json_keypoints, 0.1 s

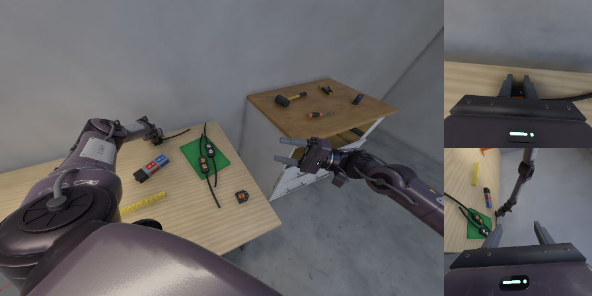R 499 32 1138, -19 98 -4, 7 5 100, 68. L 538 764 839, 42 52 -74, 78 -62 0, 24. Base. Head 29 47. Camera 127 41 1493, 60 33 -73, 49 -87 0
{"right": {"points": [522.7, -85.8, 1142.9, 496.1, 29.5, 1094.5, 502.5, 34.2, 1182.3]}, "left": {"points": [487.6, 700.8, 928.1, 554.7, 750.1, 839.0, 520.4, 777.2, 838.9]}, "base": [0.0, 0.0, 0.000], "head": [0.508, 0.816]}

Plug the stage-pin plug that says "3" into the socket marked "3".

{"right": {"points": [522.5, -85.8, 1142.9, 496.0, 29.5, 1094.6, 502.3, 34.1, 1182.3]}, "left": {"points": [468.8, 688.8, 928.5, 535.8, 738.0, 839.2, 501.5, 765.1, 839.1]}, "base": [-0.1, 0.1, 0.000], "head": [0.507, 0.816]}
